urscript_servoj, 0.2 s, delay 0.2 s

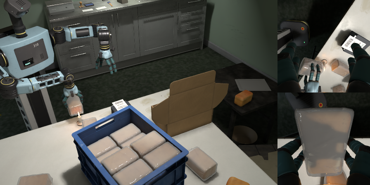R joints 80 13 -93 90 90 -82 13, 397 38 112, -16 7 -98, 43 90 0, 76, tips 19 -44 131, 19 48 131, -19 47 131, -19 -45 131. L joints 79 66 -66 106 94 -100 -136, 456 290 252, 1 -10 -99, 100 7 0, 112, tips 18 66 131, 19 -66 131, -19 -66 131, -19 66 131. Torso joints 724. Base. Camera 1602 -653 1064, -56 60 -57, 76 65 -6
servoj([1.3986, 0.2252, -1.6280, 1.5758, 1.5712, -1.4359, 0.2221]) # right
rq_move(82) # right
set_thumb([0.019, -0.044, 0.131]) # right
set_index([0.019, 0.048, 0.131]) # right
set_middle([-0.019, 0.047, 0.131]) # right
set_ring([-0.019, -0.045, 0.131]) # right
servoj([1.3777, 1.1527, -1.1534, 1.8579, 1.6339, -1.7477, -2.3699]) # left
rq_move(0) # left
set_thumb([0.018, 0.066, 0.131]) # left
set_index([0.019, -0.066, 0.131]) # left
set_middle([-0.019, -0.066, 0.131]) # left
set_ring([-0.019, 0.066, 0.131]) # left
set_torso([0.724])
set_base([0.000, 0.000, 0.0000])

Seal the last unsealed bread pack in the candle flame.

servoj([1.4101, 0.1779, -1.6355, 1.5156, 1.5858, -1.4292, 0.2079]) # right
rq_move(116) # right
set_thumb([0.019, -0.040, 0.131]) # right
set_index([0.019, 0.042, 0.132]) # right
set_middle([-0.019, 0.042, 0.132]) # right
set_ring([-0.019, -0.040, 0.132]) # right
servoj([1.3786, 1.1529, -1.1528, 1.8581, 1.6350, -1.7486, -2.3696]) # left
set_middle([-0.019, -0.066, 0.132]) # left
set_base([0.000, 0.000, 0.0001])
